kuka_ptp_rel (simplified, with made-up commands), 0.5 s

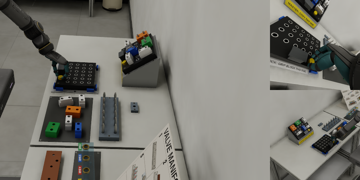R joints -33 3 3 138 -65 34 110, 382 135 47, 0 0 -100, 94 -34 0, 19, tips 14 23 105, 19 56 105, 4 55 106. Torso joints 525. Base. Camera 568 -1222 880, 8 83 -55, 100 -5 8

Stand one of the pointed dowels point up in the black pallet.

PTP_REL {A1 4.46, A2 1.55, A3 -3.45, A4 -9.70, A5 9.07, A6 -0.07, A7 -17.03}
GRIP(32.1)
SET_thumb({thumb_x -0.5, thumb_y -2.9, thumb_z -0.5})
SET_index({index_x -0.5, index_y 3.0, index_z 0.0})
SET_middle({middle_x 0.0, middle_y 3.1, middle_z -0.5})
